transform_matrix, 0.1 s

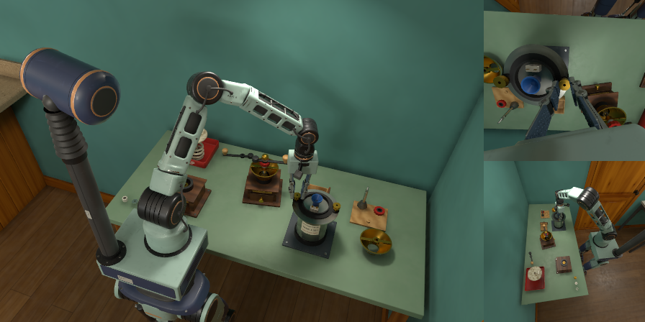R 380 -334 213, -1 1 -100, -30 95 1, 24. Base. Camera -605 -461 1274, 69 24 -68, 33 -94 1
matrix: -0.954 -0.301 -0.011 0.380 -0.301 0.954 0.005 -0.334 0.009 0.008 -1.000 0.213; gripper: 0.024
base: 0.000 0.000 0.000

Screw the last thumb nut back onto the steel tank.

matrix: -0.956 -0.292 -0.003 0.380 -0.292 0.956 0.003 -0.336 0.002 0.004 -1.000 0.214; gripper: 0.042
